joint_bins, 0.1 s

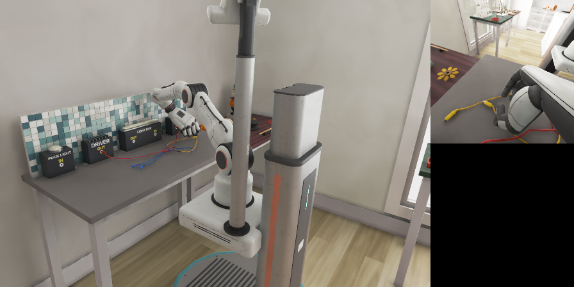R joints 21 54 53 -74 120 128, 616 -394 35, 9 -44 -90, -100 -4 -8, 9, tips 24 45 155, 25 88 157, 9 61 105, -14 57 94, -30 55 84. Torso joints 327. Base. Camera -514 909 615, 55 -76 -35, -80 -60 2

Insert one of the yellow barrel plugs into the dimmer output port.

129 133 121 128 129 126 16 128 128 128 128 128 128 128 128 128 128 128 128 128 128 128 128 128 128 128
